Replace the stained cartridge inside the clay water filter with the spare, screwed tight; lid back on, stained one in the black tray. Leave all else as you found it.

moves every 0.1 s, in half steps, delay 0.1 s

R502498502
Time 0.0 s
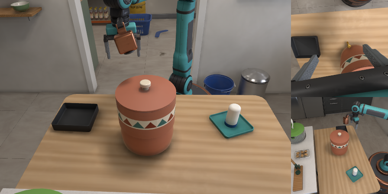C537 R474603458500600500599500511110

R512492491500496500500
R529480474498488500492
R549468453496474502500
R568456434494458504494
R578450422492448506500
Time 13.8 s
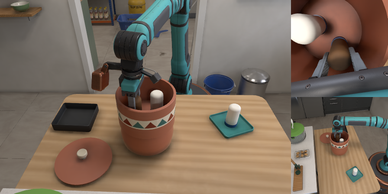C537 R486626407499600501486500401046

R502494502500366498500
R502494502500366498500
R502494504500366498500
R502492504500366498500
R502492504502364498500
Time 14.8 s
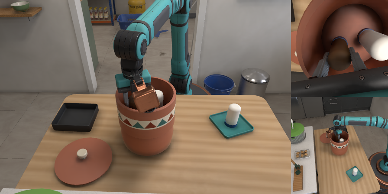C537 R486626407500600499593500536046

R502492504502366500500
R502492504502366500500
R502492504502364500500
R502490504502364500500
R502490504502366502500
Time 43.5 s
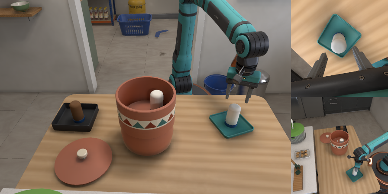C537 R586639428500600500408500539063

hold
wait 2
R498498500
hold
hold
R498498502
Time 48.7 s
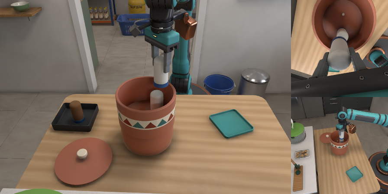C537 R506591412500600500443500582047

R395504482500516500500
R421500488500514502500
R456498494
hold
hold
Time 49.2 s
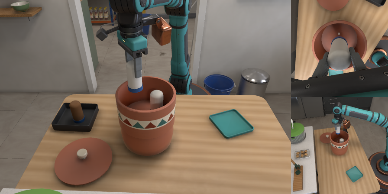C537 R487592408500600501452500588047

hold
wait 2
R504496502
R506496504
hold
hold
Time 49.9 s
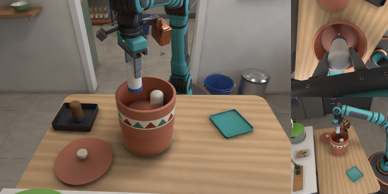C537 R487592408500600501452500588047

hold
hold
R500522500
R498548500
R496580498
R494594498
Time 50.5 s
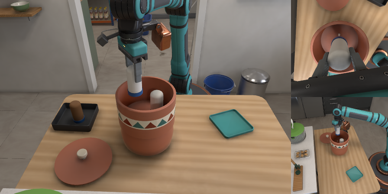C537 R487598407500600500452500588047

R496602500
R498600502
R500580502
R502560502
R502540502
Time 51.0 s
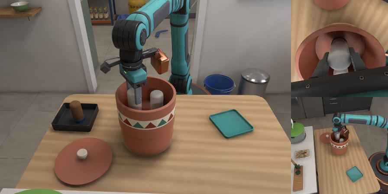C537 R486620407500600500452500588047

R502526504
R502514504
hold
hold
R502500502500546500500
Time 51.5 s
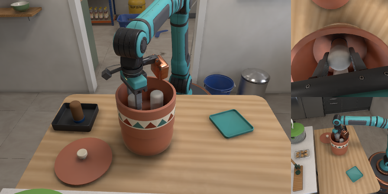C537 R486624407500600500452500588047

R502500502500592500500
R502500502500626500500
R500500502500632500500
R500500502500634502500
R500500502500636502500
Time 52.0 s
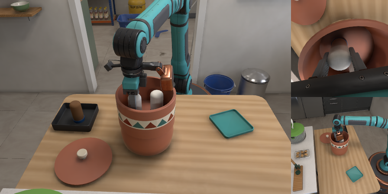C537 R486624407500600500523500597047

R502500502500636502500
R502500504500634502500
R502500504500634502500
R502500504500634502500
R502500504500634502500
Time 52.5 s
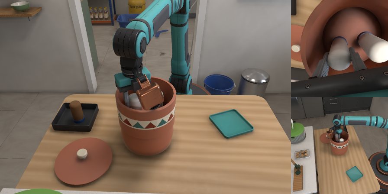C537 R486624407500600500596500529047

R502500504500634502500
R502500504500636502500
R502500504502636500500
R502500504502634500500
R502500504502634500500
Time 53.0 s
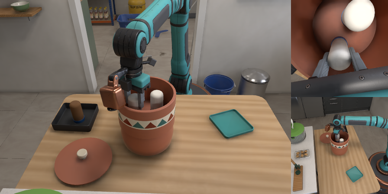C537 R486625407500600500574500433047

R502500504502634500500
R502500504502636500500
R502500504502634500500
R502500502500634500500
R502500502500634500500
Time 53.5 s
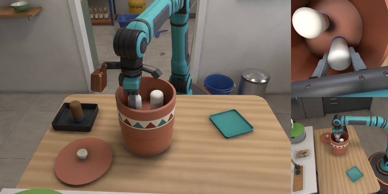C537 R486625407500600500480500402047

R502498502500636500500
R502498502500636500500
R502498502500634500500
R502498502500632500500
R502498502500626500500
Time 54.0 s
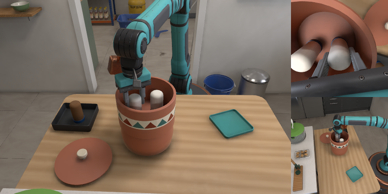C537 R486625407500600500405500467047

R502498502500588500500
R502498502500544500500
hold
hold
hold
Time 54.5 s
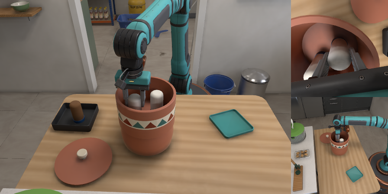C537 R486625407500600500401500516047

R502500502500500500511
hold
R502498502
hold
R502496502500474500500
R502496502500430500500
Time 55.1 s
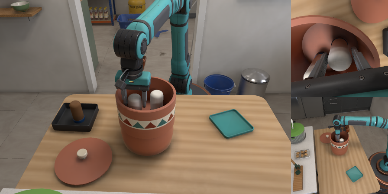C537 R486625407500600500401500516058

R502498502500390500500
R502496504500370500500
R502498504500366500500
R502496502500366500500
R500498502500366500500
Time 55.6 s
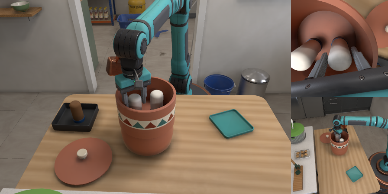C537 R486625407500600500417500444058

R500496502500366500500
R502496502498366500500
R502496502498366500500
R502498502498366500500
R502498504500366500500
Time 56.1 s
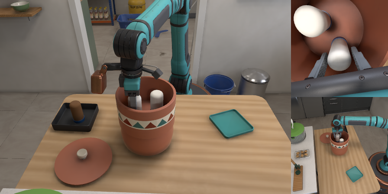C537 R486625407500600500507500400058

R502498502500366500500
R502496502500364500500
R500496502500364500500
R500496504500366500500
R502496504500366500500
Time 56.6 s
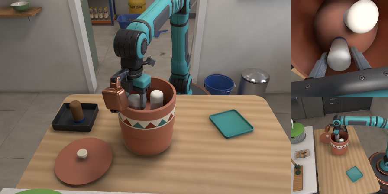C537 R486625407500600500590501456058

R502498502500366498500
R502498502500366498500
R500498502500366498500
R502496502500366500500
R502496502500366500500
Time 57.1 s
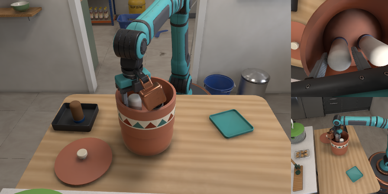C537 R486625407500600500584500555058

R502498502500366500500
R502498502500366500500
R502498502500366500500
R502496502502366500500
R502496502502366500500
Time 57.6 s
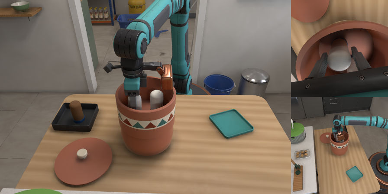C537 R486625407500600500495500600058

R500496502502366500500
R502498502500390500500
R502498502500434500500
hold
hold
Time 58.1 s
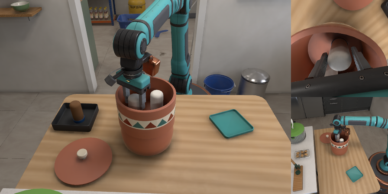C537 R486625407500600500419500558058

R500496504500500500460
R500496504500500500460
R502496502500500500460
R502496502500502500490
R502496502500526500490
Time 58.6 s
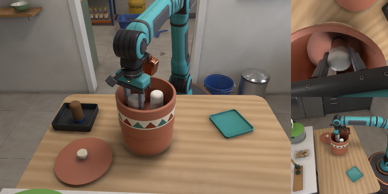C537 R486625407500600500417500556047

R502496502500570500490
R502496502500610500500
R502496502500630500500
R502496502500634502500
R502496502500634502500
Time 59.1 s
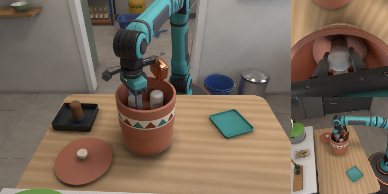C537 R486625407500600500459500591047

R502496502500634502500
R502496502500634502500
R502496504500634502500
R502496504500634502500
R502496504500634502500
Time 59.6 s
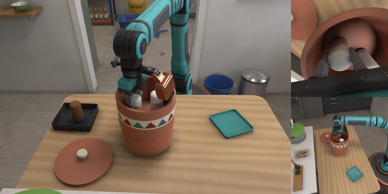C537 R486625407500600500558500581047

R502496504500634500500
R502496504500634500500
R502496504500634500500
R502496502502634500500
R502496502502634500500
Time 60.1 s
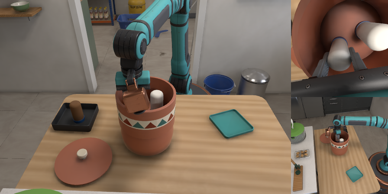C537 R486626407500600500600500491047

R502496502500636500500
R502496504500636500500
R502496504500634500500
R502496504500634500500
R502496502500634500500
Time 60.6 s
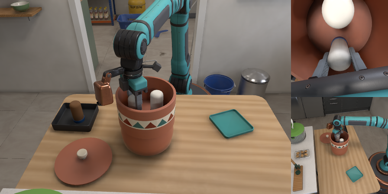C537 R486626407500600500542500409047

R502496502500634500500
R502496502500634500500
R502496502500634500500
R502496502500636500500
R502496502500636500500
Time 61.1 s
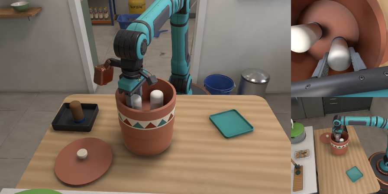C537 R486626407500600500443500418047

R502496502500634500500
R502496502500634500500
R502496502500610500500
R502496502500566500500
hold
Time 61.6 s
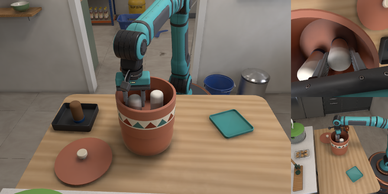C537 R486626407500600500400500505047

hold
hold
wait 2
R502496502500500500511
hold
hold
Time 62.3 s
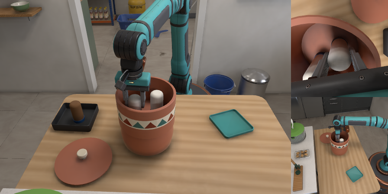C537 R486626407500600500401500516057

hold
R502498504500474500500
R502498504500430500500
R502498502500390500500
R500496502498372500500
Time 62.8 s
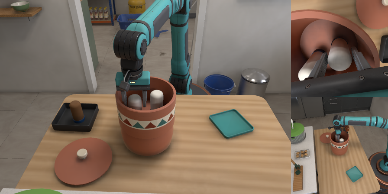C537 R486626407500600501400500492058

R500496502498366500500
R502496504500366500500
R502498502500364500500
R502498502500366500500
R502498502498366500500
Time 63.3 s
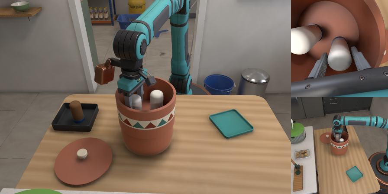C537 R486626407500600501456501410058

R502496504498366500500
R502496502498366500500
R502496502500366500500
R502498502500366500500
R502498502500366500500
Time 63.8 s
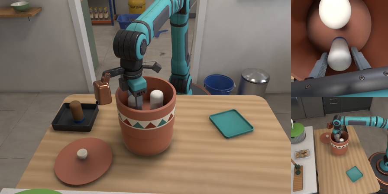C537 R486626407500600501555500417058

R500496502498366500500
R500496502498366500500
R502496504498364500500
R502498504500364500500
R502498502500366500500
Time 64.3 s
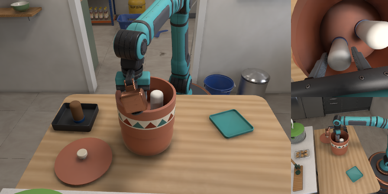C537 R486626407500600500600500506058

R500498502500366500500
R502496502500366500500
R502496502502366500500
R502496502502366500500
R502498502502366500500
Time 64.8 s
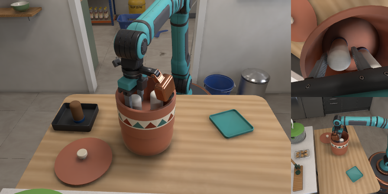C537 R486626407499600500545500589058

R500498502500366498500
R502496502500366500500
R500498502500366500500
R502496502500366500500
R502498502502390500500
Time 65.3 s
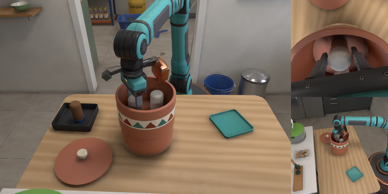C537 R486626407500600500446500584058

R502496502502434500500
hold
hold
R502498502498500500460
R502498502498502500460
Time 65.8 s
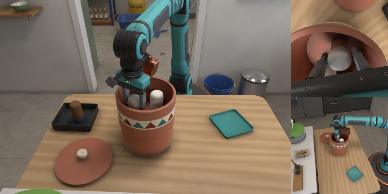C537 R486626407500600501417500556058

R502498502500500500460
R502498502500500500490
R502498502500524500490
R502498502500570500490
R502498502500610502500
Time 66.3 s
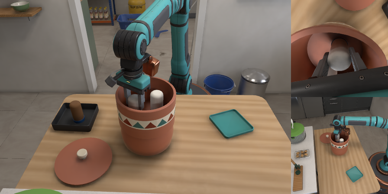C537 R486626407500600500422500563047

R502498502500630502500
R502498502500634500500
R502498502500634500500
R502498504500634502500
R502498504500634500500
